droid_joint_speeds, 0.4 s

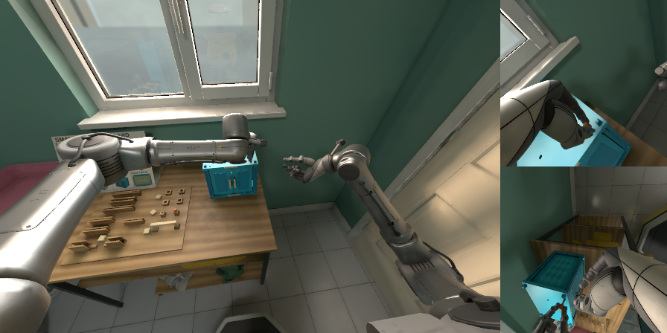R joints 16 40 -5 126 68 -77 165, 614 -215 255, 56 83 -3, -2 -3 -100, 7, tips 16 33 134, 17 68 136, 7 47 80, -11 43 71. L joints 79 30 -79 99 44 -68 74, 687 -79 246, 5 -2 -100, -93 36 -5, 0, tips 17 -39 133, 17 -60 136, 7 -49 68, -11 -46 60. Torso joints 750. Base. Head -7 42. Camera 139 -12 695, 73 -9 -68, -12 -99 0

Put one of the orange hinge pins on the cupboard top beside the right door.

[0.00, 0.00, 0.00, 0.00, 0.00, 0.00, 0.00, 0.93, 0.000, 0.000, 0.000, 0.000, 0.000, 0.000, 0.000, 0.000, 0.000, 0.000, 0.000, 0.000, -0.01, 0.00, 0.00, -0.01, -0.01, 0.01, 0.00, 1.00, 0.000, 0.000, 0.002, 0.000, 0.000, 0.000, 0.000, 0.000, 0.000, 0.000, 0.000, 0.000, 0.000, 0.000, 0.000, 0.000, 0.00, 0.00]
